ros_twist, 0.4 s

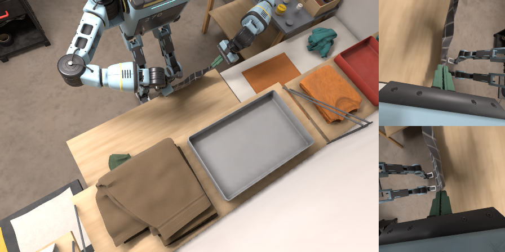R 420 -144 923, -14 37 -92, 99 1 -15, 2. L 417 131 925, -11 -54 -83, -99 -1 14, 1. Base. Camera 926 -465 1988, -25 27 -93, 52 85 10

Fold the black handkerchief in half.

right_twist: {linear: {x: 0.155, y: 0.002, z: -0.073}, angular: {x: -0.03, y: 0.09, z: 0.01}}
right_gripper: {position: 0.000}
left_twist: {linear: {x: 0.155, y: 0.001, z: -0.072}, angular: {x: 0.04, y: 0.10, z: 0.00}}
left_gripper: {position: 0.001}
cmd_vel: {linear: {x: 0.000, y: 0.000}, angular: {z: 0.000}}
